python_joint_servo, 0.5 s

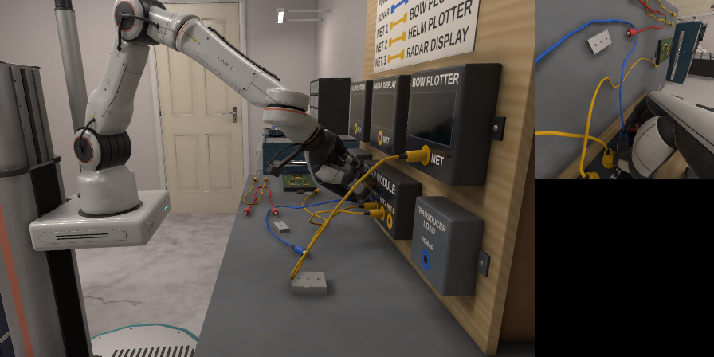R joints 29 26 99 -105 -51 8, 713 -213 937, 78 -26 -57, 4 93 -37, 2, tips 27 49 154, 26 80 156, 9 64 89, -14 62 79, -31 59 72. Torso joints 456. Base. Camera 449 -959 1175, 5 97 -23, 100 -5 -1
arm.servo_j([0.500, 0.456, 1.732, -1.841, -0.898, 0.148])
arm.gripper.move(0.002)
arm.move_thumb(0.027, 0.049, 0.154)
arm.move_index(0.026, 0.080, 0.156)
arm.move_middle(0.009, 0.064, 0.089)
arm.move_ring(-0.014, 0.062, 0.079)
arm.move_little(-0.031, 0.059, 0.072)
torso.move(0.456)
base.move(0.000, 0.000, 0.000)

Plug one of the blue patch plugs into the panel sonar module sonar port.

arm.servo_j([0.496, 0.480, 1.702, -1.825, -0.896, 0.136])
arm.gripper.move(0.000)
arm.move_thumb(0.027, 0.068, 0.145)
arm.move_index(0.029, 0.063, 0.146)
arm.move_ring(-0.015, 0.061, 0.079)
